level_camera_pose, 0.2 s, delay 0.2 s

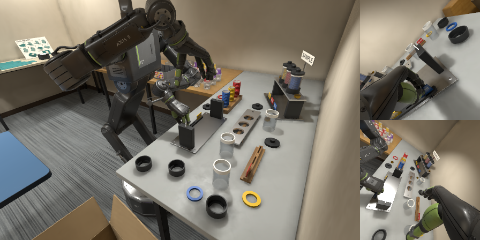R 27 205 575, 0 100 -1, 80 0 60, 96, tips 15 -12 123, 21 106 124, 4 106 125, -13 107 122, -28 104 102. L -13 517 776, 17 98 0, -79 14 60, 0, tips 15 -42 123, 24 -53 125, 6 -53 125, -10 -43 56, -22 -42 51. Base. Camera 573, -3 53 85, 100 6 0
R507551394500600499580500560096t500500500i500500500m500500500r500500500l500500500 L497629444517598500421514560000t500500500i500500500m500500500r500500500l500500500 B500500500

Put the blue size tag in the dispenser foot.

R507551394500600500580500560096 L497631445511599491420514559000t508451462i492531480m497529478
